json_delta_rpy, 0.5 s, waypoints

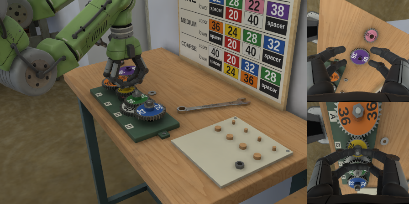R 417 -52 63, 0 1 -100, 100 4 0, 12, tips 20 -14 132, 18 14 132, -18 6 128, -18 -6 128. L 479 240 105, 0 0 -100, 93 36 0, 55, tips 18 35 135, 18 -36 135, -18 -35 135, -18 35 135. Base. Camera 92 -864 466, 39 79 -47, 88 -47 -7

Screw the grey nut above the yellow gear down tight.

{"right": {"position": {"x": 0.2, "y": -1.9, "z": 0.6}, "rotation": {"roll": -0.4, "pitch": -0.2, "yaw": -0.8}, "grip": 0.12, "thumb": {"thumb_x": -0.5, "thumb_y": -2.4, "thumb_z": 0.1}, "index": {"index_x": 0.0, "index_y": 1.0, "index_z": 0.1}, "middle": {"middle_x": 0.0, "middle_y": 3.0, "middle_z": 0.1}, "ring": {"ring_x": 0.0, "ring_y": -3.0, "ring_z": 0.1}}, "left": {"position": {"x": 0.0, "y": 0.1, "z": 0.0}, "rotation": {"roll": 0.0, "pitch": -0.1, "yaw": 0.0}, "thumb": {"thumb_x": -0.2, "thumb_y": -0.2, "thumb_z": -0.2}, "index": {"index_x": 0.0, "index_y": -0.4, "index_z": 0.8}, "middle": {"middle_x": 0.0, "middle_y": -0.3, "middle_z": 0.1}, "ring": {"ring_x": 0.0, "ring_y": -0.2, "ring_z": -0.1}}}
